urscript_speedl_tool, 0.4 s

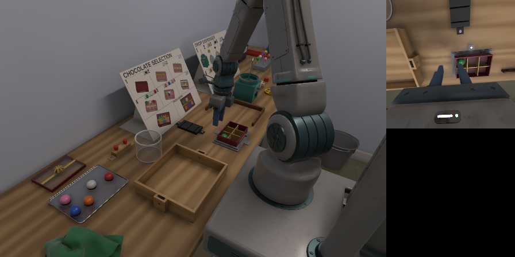R 127 517 824, 0 100 0, 50 0 86, 35. Base. Camera 636, 3 56 83, 100 -6 0

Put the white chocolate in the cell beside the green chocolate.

speedl(in_tool([0.106, -0.200, -0.033, 0.00, 0.00, 0.00]), a=5)
rq_move(173)
set_base([0.000, 0.000, 0.000])
